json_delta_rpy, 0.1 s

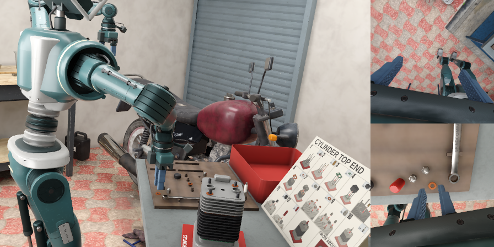R 273 -323 48, 0 -1 -100, -25 -97 0, 24. L 356 348 372, 0 0 -100, 0 -100 0, 110. Base. Camera -396 -1345 592, 57 78 -26, 82 -56 12

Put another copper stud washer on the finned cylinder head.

{"right": {"position": {"x": 0.4, "y": -0.8, "z": -7.0}}}
